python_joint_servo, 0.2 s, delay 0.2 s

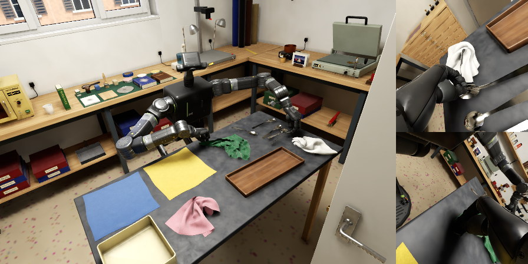R joints 69 64 -56 135 109 -58 -49, 328 -102 15, 17 26 -95, -30 93 21, 0, tips 14 49 124, 23 43 123, 6 52 128, -10 43 56, -22 42 51. L joints 106 61 -89 96 70 -68 42, 596 333 46, 0 0 -100, -100 -5 0, 0, tips 17 -52 123, 24 -64 125, 7 -63 124, -10 -43 56, -22 -42 51. Torso joints 176. Base. Camera 1253 -754 823, -70 46 -54, 59 80 -8
right.servo_j([1.200, 1.113, -0.970, 2.351, 1.898, -1.019, -0.854])
right.gripper.move(0.000)
right.move_thumb(0.014, 0.049, 0.124)
right.move_index(0.023, 0.043, 0.123)
right.move_middle(0.006, 0.052, 0.128)
right.move_ring(-0.010, 0.043, 0.056)
right.move_little(-0.022, 0.042, 0.051)
left.servo_j([1.853, 1.067, -1.546, 1.679, 1.227, -1.180, 0.726])
left.gripper.move(0.000)
left.move_thumb(0.017, -0.052, 0.123)
left.move_index(0.024, -0.064, 0.125)
left.move_middle(0.007, -0.063, 0.124)
left.move_ring(-0.010, -0.043, 0.056)
left.move_little(-0.022, -0.042, 0.051)
torso.move(0.176)
base.move(0.000, 0.000, 0.000)

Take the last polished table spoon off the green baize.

right.servo_j([1.189, 1.114, -0.978, 2.350, 1.888, -1.015, -0.861])
right.move_thumb(0.020, 0.085, 0.102)
right.move_index(0.017, 0.030, 0.116)
right.move_middle(0.003, 0.028, 0.112)
right.move_ring(-0.011, 0.042, 0.056)
right.move_little(-0.021, 0.042, 0.051)
left.servo_j([1.830, 1.087, -1.554, 1.686, 1.179, -1.177, 0.777])
left.move_thumb(0.018, -0.073, 0.113)
left.move_index(0.022, -0.052, 0.121)
left.move_middle(0.006, -0.053, 0.120)
